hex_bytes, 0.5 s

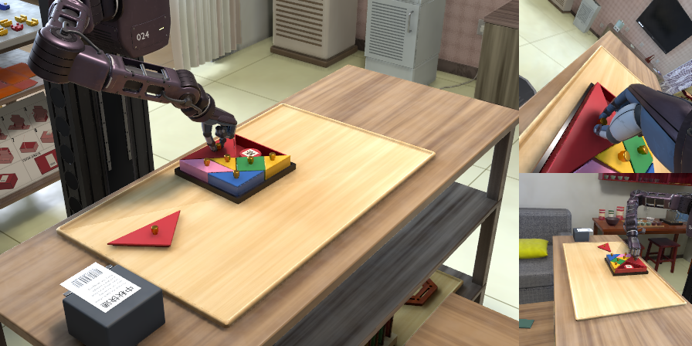R -103 779 1457, 0 100 2, 72 -2 70, 3, tips 13 29 104, 14 50 105, 6 38 53, -8 35 48, -18 35 43. Base. Camera 838, -1 51 86, 100 1 0

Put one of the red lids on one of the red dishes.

8038017F4800800800E637F372F8387EA8CA83C80080080080480E7FD800800800800800800
